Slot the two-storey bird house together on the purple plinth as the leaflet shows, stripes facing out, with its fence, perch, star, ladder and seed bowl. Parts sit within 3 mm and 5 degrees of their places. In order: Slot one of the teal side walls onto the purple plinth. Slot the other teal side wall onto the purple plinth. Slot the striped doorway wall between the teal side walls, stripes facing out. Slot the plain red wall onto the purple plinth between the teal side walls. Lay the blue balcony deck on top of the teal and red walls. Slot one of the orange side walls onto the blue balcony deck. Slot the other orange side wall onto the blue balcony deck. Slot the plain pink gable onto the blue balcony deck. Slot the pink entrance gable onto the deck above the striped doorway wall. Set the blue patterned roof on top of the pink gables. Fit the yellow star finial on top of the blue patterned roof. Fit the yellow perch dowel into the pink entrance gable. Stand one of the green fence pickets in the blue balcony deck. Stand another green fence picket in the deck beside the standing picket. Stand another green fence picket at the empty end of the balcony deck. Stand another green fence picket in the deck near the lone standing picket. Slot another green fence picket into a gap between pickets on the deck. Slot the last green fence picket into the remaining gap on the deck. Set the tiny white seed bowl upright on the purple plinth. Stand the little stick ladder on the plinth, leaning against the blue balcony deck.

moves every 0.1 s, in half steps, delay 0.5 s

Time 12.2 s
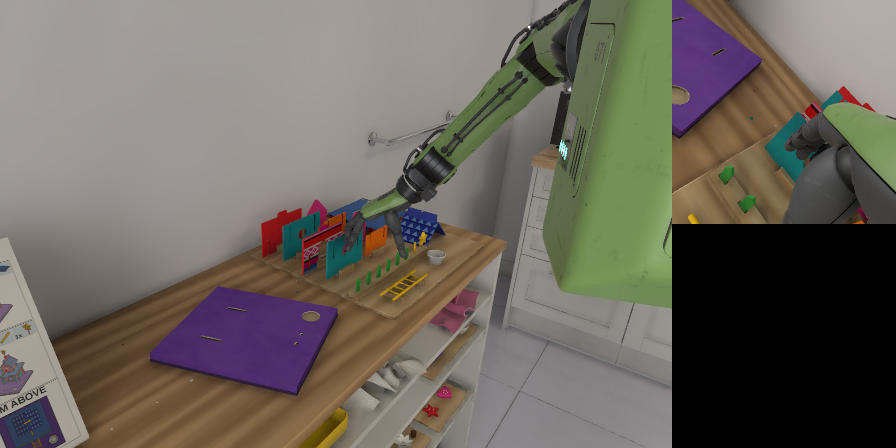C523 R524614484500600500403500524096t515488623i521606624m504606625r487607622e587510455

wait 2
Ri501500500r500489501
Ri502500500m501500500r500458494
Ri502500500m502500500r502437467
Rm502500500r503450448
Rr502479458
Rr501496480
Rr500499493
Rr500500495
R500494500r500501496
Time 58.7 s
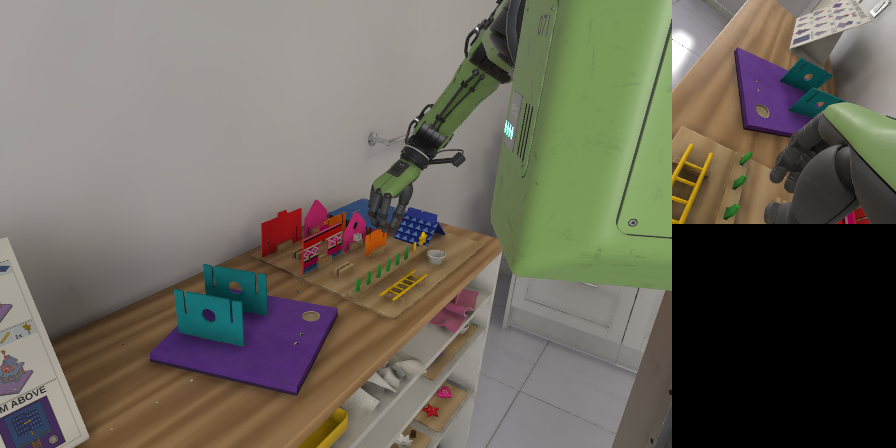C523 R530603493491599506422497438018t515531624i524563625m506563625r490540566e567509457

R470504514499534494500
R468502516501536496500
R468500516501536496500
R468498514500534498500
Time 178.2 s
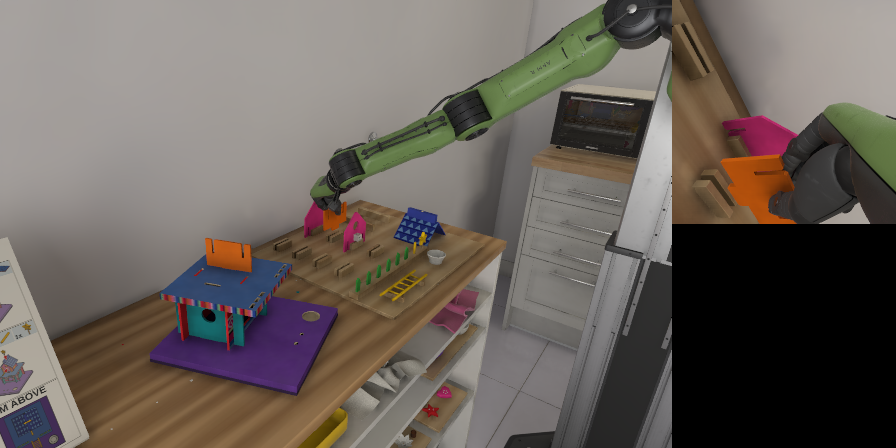C523 R502617545534579551420497559000t514539624i524554626m506554625r490543556e573547516

R443466465492472519500
R448460471496470519500
R452454476498470518500
R459452479502470516500
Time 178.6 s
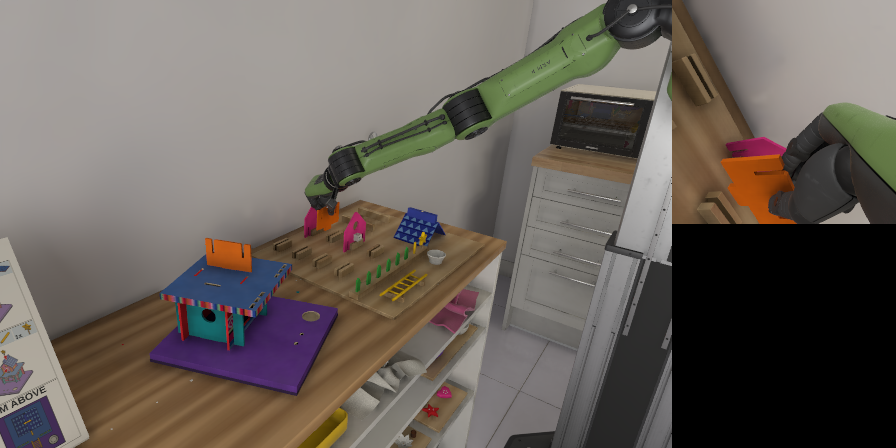C523 R496615541525583550416494553000t514539624i524554626m506554625r490543555e572547517

R466448484506470513500
R475448491511470511500
R481448496515470508500
R488454500519472504500
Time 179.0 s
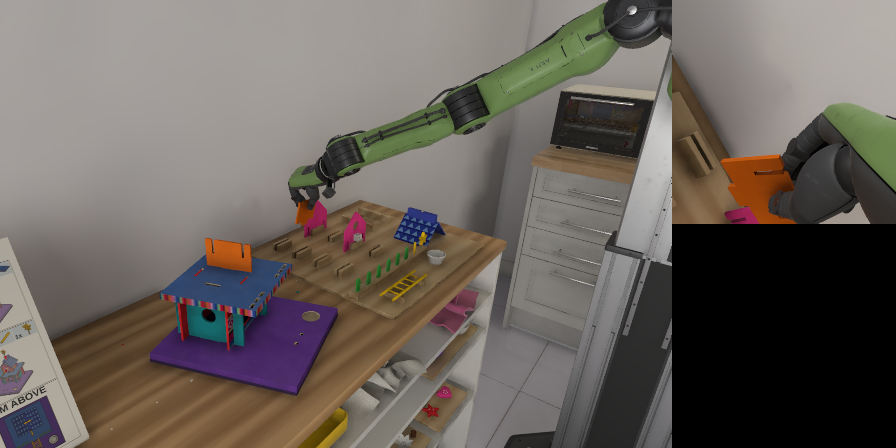C523 R483608533503587549408483536000t514539624i524554626m506554625r490543555e572544520

R494458501520474501500
R502462500522476499500
R506466497524476497500
R506476499522482497500
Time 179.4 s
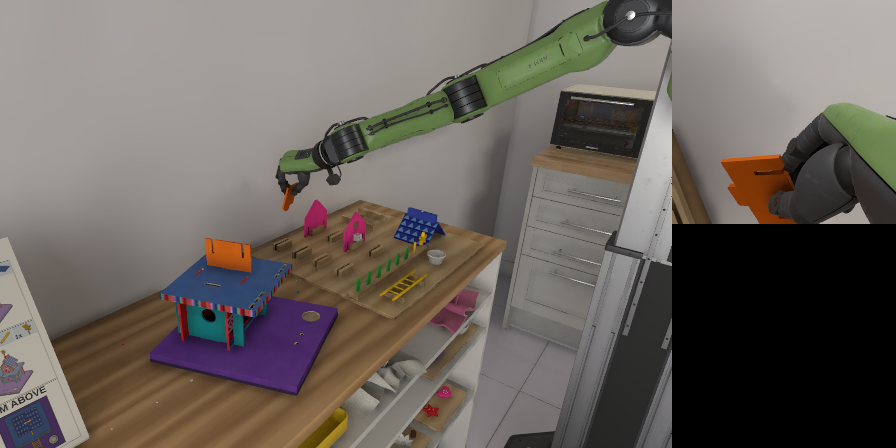C523 R475597530483584551405473514000t514539624i524554626m506554625r490543555e573539528

R504484499514488496500
R502494498508494497500
R502498500
R502500500
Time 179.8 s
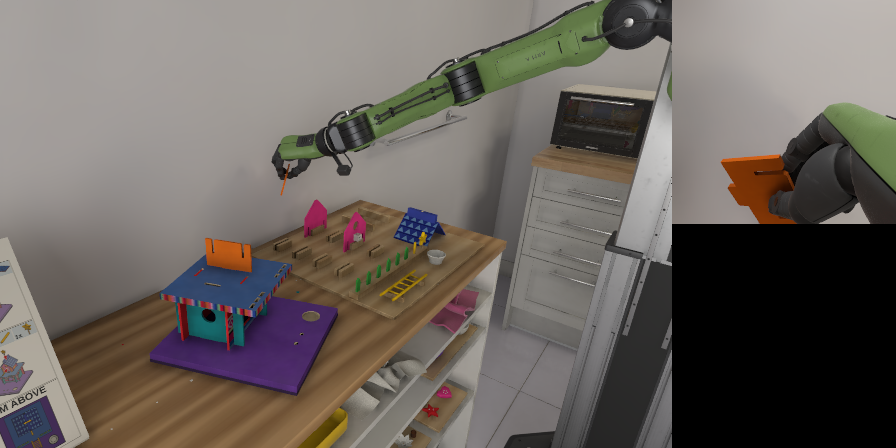C523 R473587530470575559405471490000t514539624i524554626m506554625r490543555e573531536

hold
hold
B505500500
B515500500
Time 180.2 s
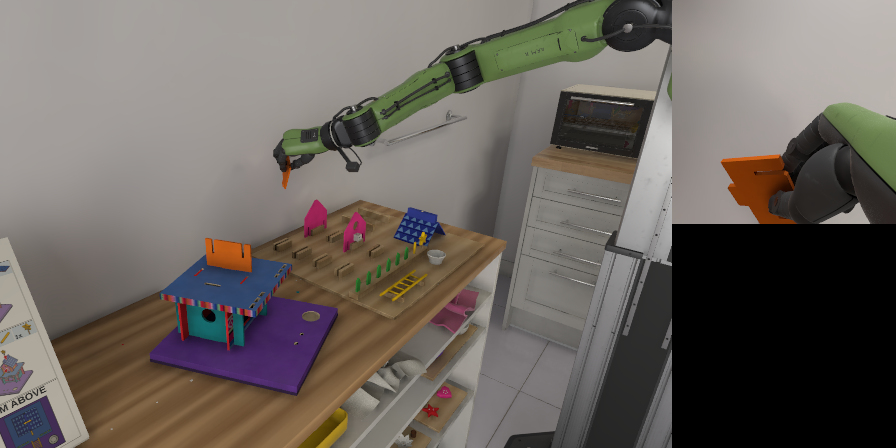C523 R473583530465569564406474477000t514539624i524554626m506554625r490543555e572526539

B528500500
B539500500
B549500500
Rt501511496m500496498 B557500500
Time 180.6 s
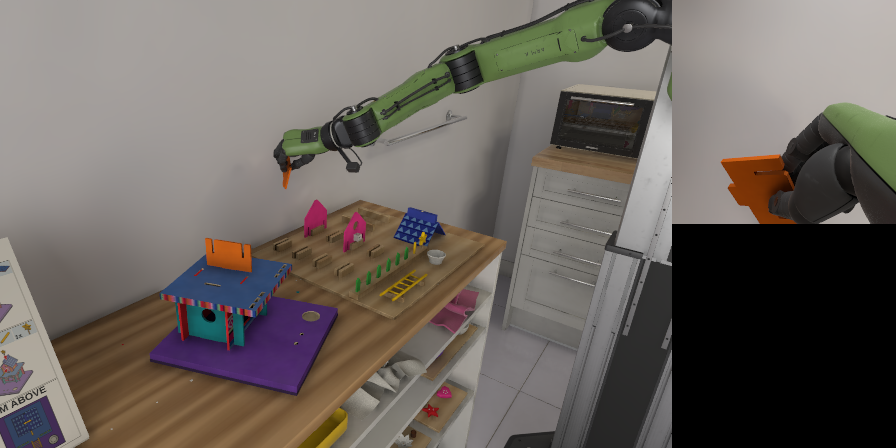C523 R473583530466569564406474477000t514539624i524554626m506554625r490543555e572526539

B563500500
B565500500
B564500500
B561500500
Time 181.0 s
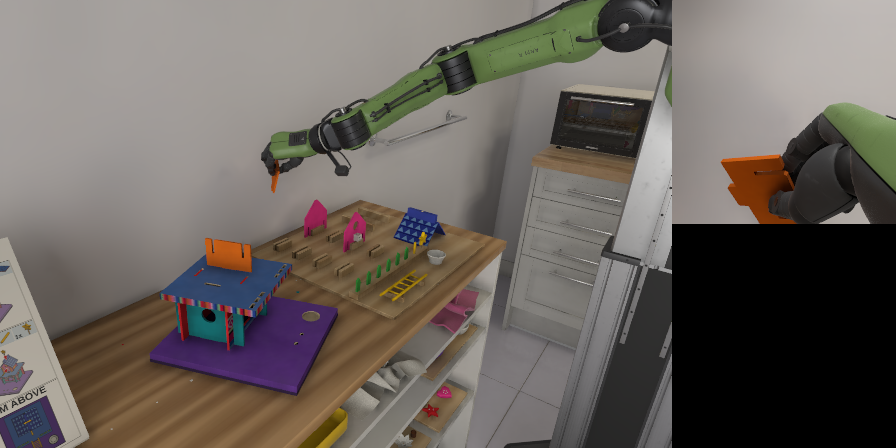C523 R466583520465569564406474477000t514539624i524554626m506554625r490543555e566526531

B555500500
B548500500
B538500500
B526500500
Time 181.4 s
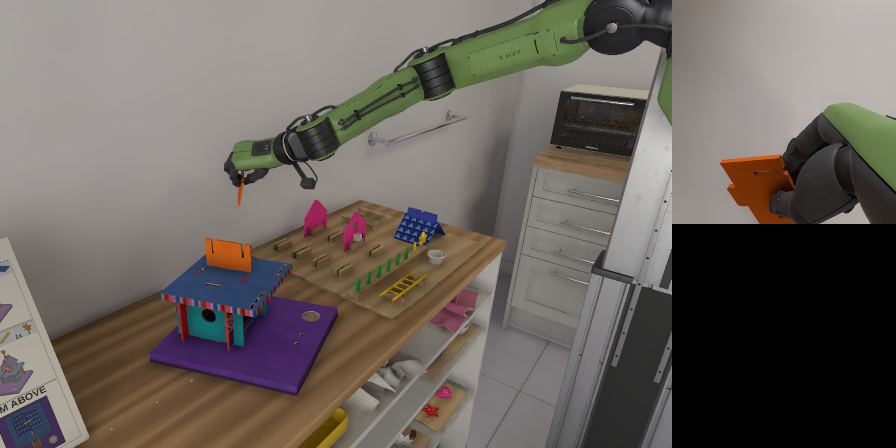C523 R449583498466569564406474477000t514540624i524554626m506554625r490543555e550526510

B513500500
hold
R505496505498500500500
hold
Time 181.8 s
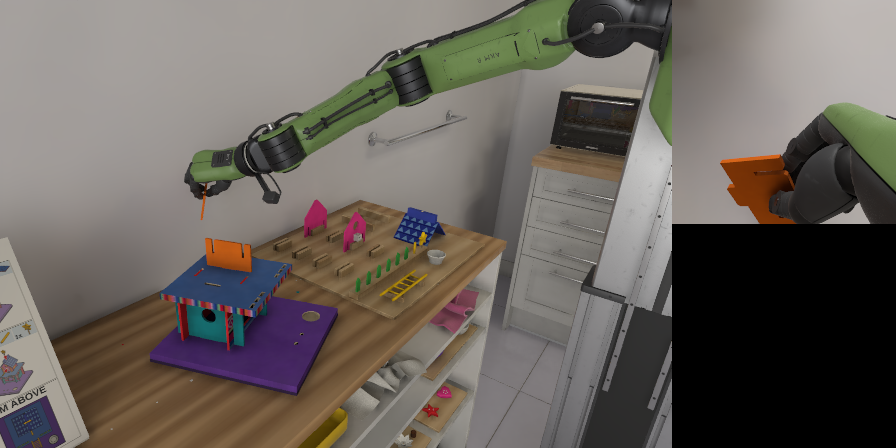C523 R435583479466569564406475477000t514540624i524554626m506554625r490543555e536526490

hold
hold
R500500498
hold
